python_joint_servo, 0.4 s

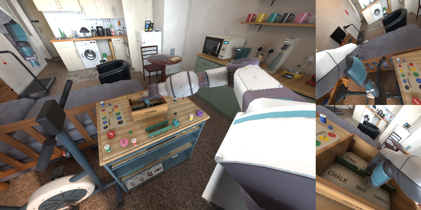R joints 105 75 -104 108 36 -55 82, 703 -493 49, 7 -2 -100, 90 -42 8, 14, tips 22 41 153, 30 75 154, 5 75 154. L joints 109 11 -47 83 41 -109 47, 832 -41 491, 0 0 -100, -100 0 0, 119, tips 22 14 152, 30 -130 154, 6 -130 154. Torso joints 471. Camera 179 -62 621, 52 -56 -64, -73 -68 0
right.servo_j([1.831, 1.311, -1.809, 1.885, 0.632, -0.954, 1.429])
right.gripper.move(0.014)
right.move_thumb(0.022, 0.041, 0.153)
right.move_index(0.030, 0.075, 0.154)
right.move_middle(0.005, 0.075, 0.154)
left.servo_j([1.896, 0.190, -0.826, 1.444, 0.723, -1.895, 0.820])
left.gripper.move(0.119)
left.move_thumb(0.022, 0.014, 0.152)
left.move_index(0.030, -0.130, 0.154)
left.move_middle(0.006, -0.130, 0.154)
torso.move(0.471)

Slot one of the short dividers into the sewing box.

right.servo_j([1.847, 1.324, -1.792, 1.903, 0.657, -0.976, 1.403])
right.move_middle(0.005, 0.076, 0.154)
left.servo_j([1.896, 0.191, -0.826, 1.447, 0.724, -1.896, 0.821])
